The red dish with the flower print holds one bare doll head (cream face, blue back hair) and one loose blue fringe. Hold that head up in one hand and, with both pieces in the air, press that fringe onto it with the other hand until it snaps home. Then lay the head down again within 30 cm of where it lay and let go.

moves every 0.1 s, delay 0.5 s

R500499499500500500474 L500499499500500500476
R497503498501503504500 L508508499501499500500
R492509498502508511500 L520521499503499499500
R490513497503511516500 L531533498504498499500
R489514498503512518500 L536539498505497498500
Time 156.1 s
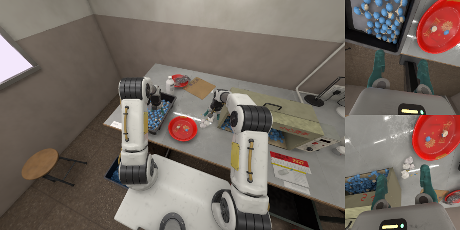C554 R565661365500600500406500534072e556571296 L471670383500600500594500465072e466566323

R488514498503512518500 L538542498506497498500
R487514498503513518500 L538542499506497498500
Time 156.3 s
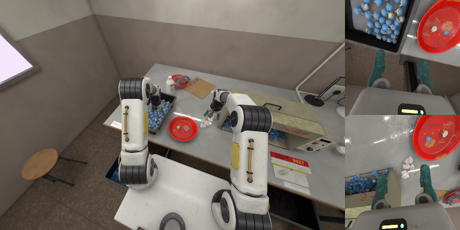C554 R565661365500600500406500534072e556571296 L471670383500600500594500465072e466566323

R487514497503513518500 L538542499506497498500
R487514497503512518500 L537541499506498498500
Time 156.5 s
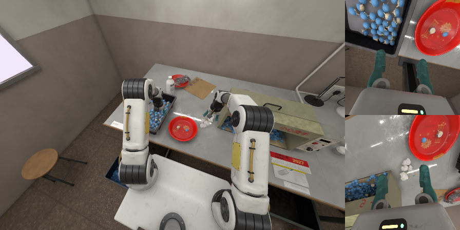C554 R563664365491600502409491540060e558572297 L476675383501600502594500466060e468568325

R487514498503512518500 L537542498507498498500
R488513498503513518500 L537543499507497498500
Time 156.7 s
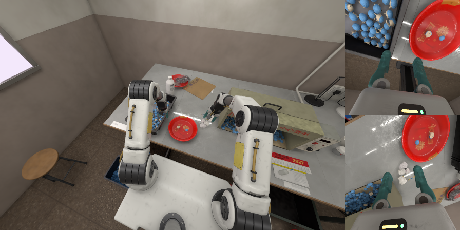C554 R562666365483598504413483546046e561573297 L481681383501600504595500468048e471572328

R488513498502513519500 L534541499506497498500
R488513498501512519500 L528535499505498499500
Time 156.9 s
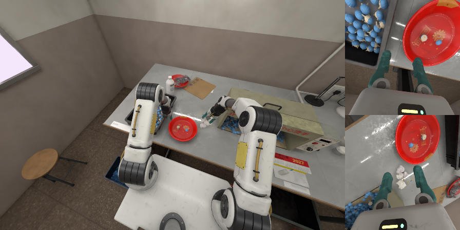C554 R559669365472596508420472553046e564574297 L488690383502600508595500470048e476577330

R490510498501509514500 L518524499504499499500
R495504498501505507500 L509511499
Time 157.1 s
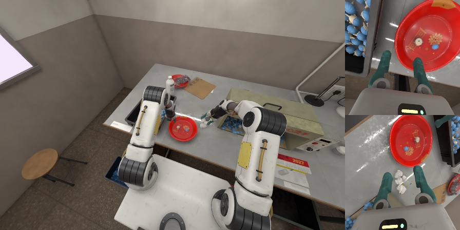C554 R556673364459590513431459560046e568576296 L497701383504599512596500472048e481583333

hold
L499499499
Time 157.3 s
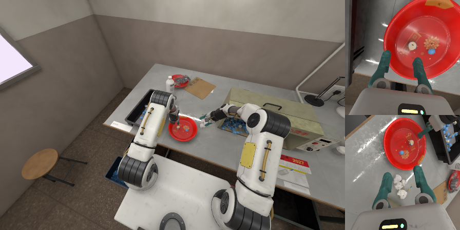C554 R553676364450584519442451565046e573578296 L504709383504599516597500474048e487590334

hold
hold
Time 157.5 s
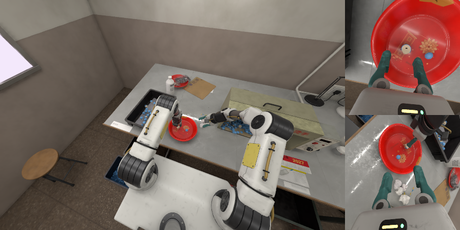C554 R551678364441577523454444569046e577581296 L509716383505598519597500475048e491597334

hold
hold
